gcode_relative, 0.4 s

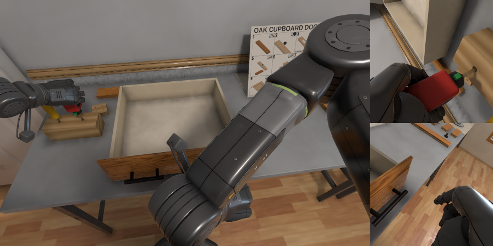R 238 -58 151, 21 9 -97, 37 -93 0, 72, tips 15 -13 123, 15 106 124, 7 43 74, -10 40 66, -21 39 59. L 520 450 164, 67 49 -55, -43 87 25, 14, tips 21 -32 123, 24 -74 126, 5 -49 111, -10 -37 102, -21 -40 100. Base. Head 5 48. Camera 88 10 582, 64 6 -77, 9 -100 0

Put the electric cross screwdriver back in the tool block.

T1 G91 G1 X0.0 Y0.0 Z0.0 A0.0 B0.0 C0.0 S72.4
T2 G91 G1 X0.4 Y0.4 Z-7.3 A0.0 B0.0 C0.0 S0.6
T2 M100 (thumb) 0.7 11.6 5.1
T2 M100 (index) 0.5 -4.9 0.5
T2 M100 (middle) 0.0 -2.9 2.5
T2 M100 (ring) -0.1 -2.8 4.1
T2 M100 (little) -0.4 -1.0 0.5
